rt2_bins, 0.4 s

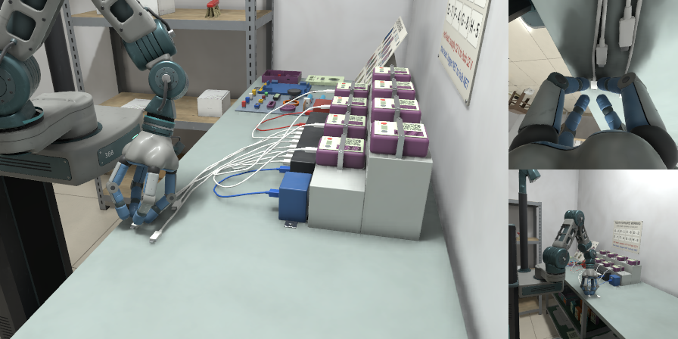R 314 -150 828, -16 -41 -90, 65 -73 22, 25, tips 0 -22 157, 22 0 157, 0 22 157, -23 0 157. Base. Camera 743 -795 1276, -26 86 -44, 96 28 -1

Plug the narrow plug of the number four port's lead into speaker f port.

0 128 128 127 128 128 128 224 128 132 128 123 128 128 128 125 128 132 128 128 128 128 128
